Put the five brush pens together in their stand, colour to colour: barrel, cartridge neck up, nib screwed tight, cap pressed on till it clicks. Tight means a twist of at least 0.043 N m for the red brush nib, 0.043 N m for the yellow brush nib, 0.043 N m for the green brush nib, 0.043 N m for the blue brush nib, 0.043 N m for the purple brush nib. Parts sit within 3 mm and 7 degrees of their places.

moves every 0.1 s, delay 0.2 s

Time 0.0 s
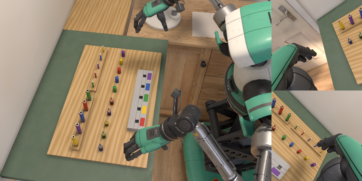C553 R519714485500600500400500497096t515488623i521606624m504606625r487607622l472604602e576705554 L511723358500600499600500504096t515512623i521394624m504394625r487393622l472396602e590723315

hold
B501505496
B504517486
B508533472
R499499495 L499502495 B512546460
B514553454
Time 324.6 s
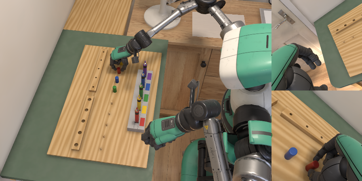C553 R483776486496600501401496514007t515531624i516563625m506544574r490540566l479539560e579709528 L522715361500600500600500500042t515482624i523425625m506425625r490460566l479461559e568711290

R502478494t501505498i501496498m500500499r500500499l500500499
R504471486t502510497i502491497m500500497r500500497l501500497
R508468474
R511469463t501510497i501491497m500500497r500500497
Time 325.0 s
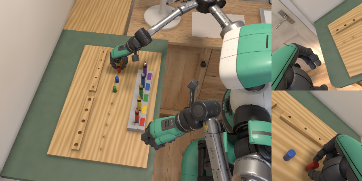C553 R483772486496600501401496515006t515532625i516561626m506544574r490540566l479539560e580708528 L522715361500600500600500500042t515482624i523425625m506425625r490460566l479461559e568711290

R513472456i501490497m500500497r500500497l501500497e490481487
R514475453t501511497m500500497e487479483
R514478452m500500497r500500497e486479481
R515479451m500500497r500500497l500500498
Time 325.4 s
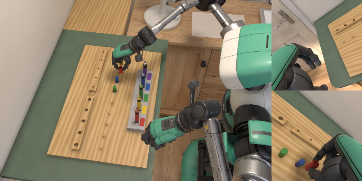C553 R487759472496600501401496515004t515533624i516560625m506544570r490540562l479539556e578702524 L522715361500600500600500500042t515482624i523425625m506425625r490460566l479461559e568711290

R515481451m500500497l500500498
R515482451
R515483450m500500497r499501498l500501498
R515484450
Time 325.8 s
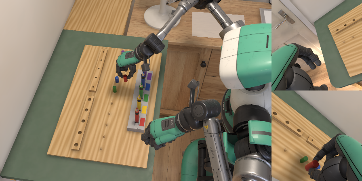C553 R493751452496600501401496515004t515534624i516560625m506544567r491540559l479539553e572694516 L522715361500600500600500500042t515482624i523425625m506425625r490460566l479461559e568711290

R515486449e485482466
R514487450500500499500i502489496m500501498r500501499l500501499e486483464
R513489455e488486466
R512493462e490491471
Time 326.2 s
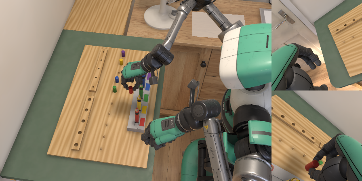C553 R499744432496600501401496515004t515534624i516560625m506544564r490541557l479540552e565687504 L522715361500600500600500500042t515482624i523425625m506425625r490460566l479461559e568711290

R508498474i501490497r500502499l500501500e493495480
R505502485e496498489
R501502495499500500500
hold
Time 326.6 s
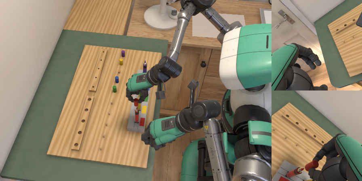C553 R503741416497600501401496515004t515533624i516559625m506545562r490542556l478541551e561683491 L522715361500600500600500500042t515482624i523425625m506425625r490460566l479461559e568711290

R500500501
hold
hold
R502501501500500503500
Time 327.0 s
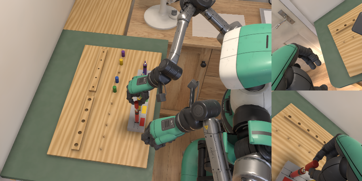C553 R504742415497600501401497515004t515534624i516560625m506545562r490543556l478542551e560683491 L522715361500600500600500500042t515482624i523425625m506425625r490460566l479461559e568711290

R503503503500500506500
R503507502
R502510501
R501513500
